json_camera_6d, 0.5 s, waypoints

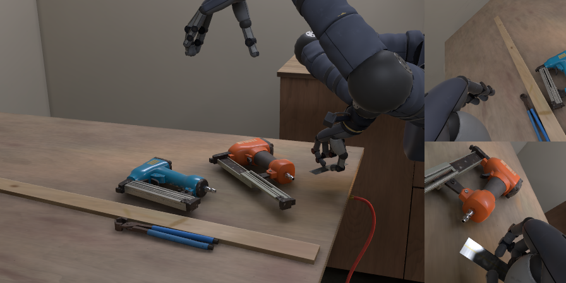R 286 68 1499, 3 94 35, -54 -28 79, 11, tips 18 28 107, 18 64 108, 6 45 63, -10 42 56, -22 42 51. L 22 -174 1151, 3 94 35, 94 10 -32, 96, tips 15 12 123, 21 -106 124, 4 -106 125, -13 -107 122, -28 -104 102. Camera 655, -3 -94 -35
{"right": {"position": [0.286, 0.068, 1.499], "rotation": [-0.842, 0.211, -0.497, -0.540, -0.283, 0.793], "gripper": 0.011, "thumb": [0.018, 0.028, 0.107], "index": [0.018, 0.064, 0.108], "middle": [0.006, 0.045, 0.063], "ring": [-0.010, 0.042, 0.056], "little": [-0.022, 0.042, 0.051]}, "left": {"position": [0.022, -0.174, 1.151], "rotation": [0.335, -0.340, 0.879, 0.942, 0.095, -0.322], "gripper": 0.096, "thumb": [0.015, 0.012, 0.123], "index": [0.021, -0.106, 0.124], "middle": [0.004, -0.106, 0.125], "ring": [-0.013, -0.107, 0.122], "little": [-0.028, -0.104, 0.102]}}

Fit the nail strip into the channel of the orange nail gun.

{"right": {"position": [0.229, 0.035, 1.512], "rotation": [-0.597, 0.300, -0.744, -0.802, -0.189, 0.567], "gripper": 0.000, "thumb": [0.018, 0.033, 0.104], "index": [0.019, 0.058, 0.105], "middle": [0.006, 0.045, 0.063], "ring": [-0.010, 0.043, 0.056], "little": [-0.021, 0.041, 0.051]}, "left": {"position": [0.022, -0.174, 1.152], "rotation": [0.335, -0.340, 0.879, 0.942, 0.095, -0.322], "gripper": 0.096, "thumb": [0.015, 0.012, 0.123], "index": [0.021, -0.106, 0.124], "middle": [0.004, -0.106, 0.125], "ring": [-0.013, -0.107, 0.122], "little": [-0.028, -0.104, 0.102]}}
